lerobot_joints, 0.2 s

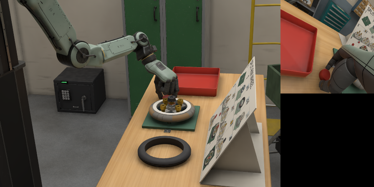R joints -74 20 68 -37 -85 86, 348 496 19, 0 0 -100, 99 -17 0, 24, tips 20 26 148, 20 83 149, 8 54 76, -14 51 68. Torso joints 828. Camera 1049 -1081 804, -42 81 -41, 89 45 -5
{"j1.pos": -74.0, "j2.pos": 20.5, "j3.pos": 67.9, "j4.pos": -37.0, "j5.pos": -84.9, "j6.pos": 86.1, "grip.pos": 20, "thumb_x.pos": 19.8, "thumb_y.pos": 25.7, "thumb_z.pos": 148.4, "index_x.pos": 19.9, "index_y.pos": 82.9, "index_z.pos": 149.5, "middle_x.pos": 8.1, "middle_y.pos": 53.9, "middle_z.pos": 76.4, "ring_x.pos": -14.1, "ring_y.pos": 50.8, "ring_z.pos": 67.6, "t1.pos": 827.6}

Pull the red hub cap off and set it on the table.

{"j1.pos": -73.9, "j2.pos": 20.5, "j3.pos": 67.7, "j4.pos": -36.9, "j5.pos": -84.7, "j6.pos": 85.9, "grip.pos": 28, "thumb_x.pos": 19.9, "thumb_y.pos": 20.9, "thumb_z.pos": 148.4, "index_x.pos": 19.1, "index_y.pos": 91.0, "index_z.pos": 149.6, "middle_x.pos": 8.1, "middle_y.pos": 53.9, "middle_z.pos": 83.4, "ring_x.pos": -13.1, "ring_y.pos": 48.8, "ring_z.pos": 76.6, "t1.pos": 827.4}
